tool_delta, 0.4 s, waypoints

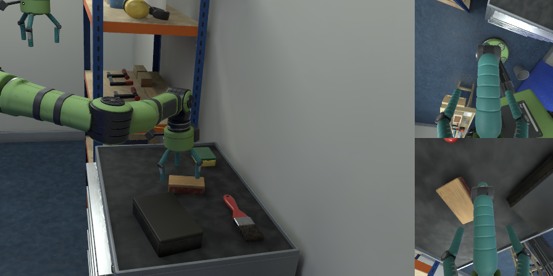R -25 581 1099, 8 100 1, 16 0 -99, 99. L -493 281 1304, 0 100 0, 89 0 -46, 102. Camera 1618, 4 38 92, 100 -10 0

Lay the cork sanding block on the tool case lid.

R528464522499491512500 L501500501500500500500
